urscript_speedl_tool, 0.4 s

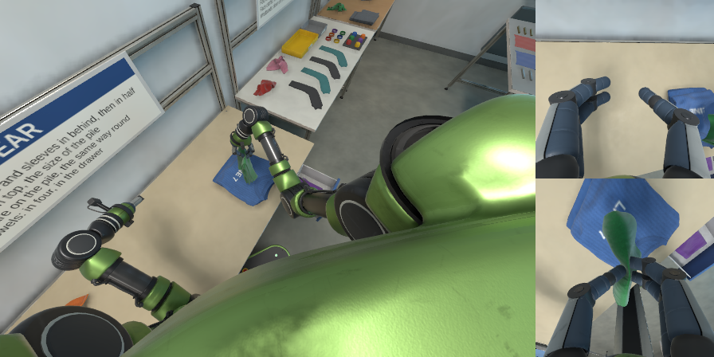R -113 710 488, 0 100 0, 97 0 26, 2, tips 0 -7 144, 12 12 145, -12 13 146. L -496 625 197, -40 79 46, 65 -11 75, 39, tips 0 28 145, 12 -28 147, -12 -28 146. Base. Head -26 63. Camera 1820, 0 89 45, 100 0 0

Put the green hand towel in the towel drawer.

speedl(in_tool([0.015, 0.146, -0.005, 0.02, 0.00, 0.37]), a=5) # right
rq_move(255) # right
set_thumb([0.000, 0.000, 0.003]) # right
set_index([0.000, 0.000, 0.000]) # right
set_middle([0.000, 0.000, 0.000]) # right
speedl(in_tool([0.000, 0.000, 0.000, 0.00, 0.00, 0.00]), a=5) # left
rq_move(175) # left
set_thumb([0.000, 0.000, 0.000]) # left
set_index([0.000, 0.000, 0.000]) # left
set_middle([0.000, 0.000, 0.000]) # left
set_base([0.000, 0.000, 0.000])
set_head([0.00, 0.00])
